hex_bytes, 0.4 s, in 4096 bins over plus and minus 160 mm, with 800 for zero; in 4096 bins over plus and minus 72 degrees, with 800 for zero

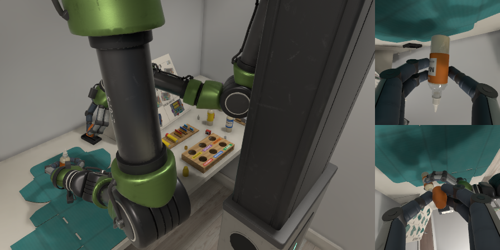R -298 518 713, -34 84 -43, 68 -10 -72, 12, tips 0 -14 143, 12 14 146, -12 15 146. L -386 622 659, -45 36 82, -89 -23 -38, 25, tips 0 23 145, 12 -20 146, -12 -18 146. Base. Camera 1545, 2 57 82, 100 -3 0

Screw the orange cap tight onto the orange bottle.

59D75F9738A19DC548FFF8008008008008008008008008008038047FF800800800EB1800800800800800800800800800800800800
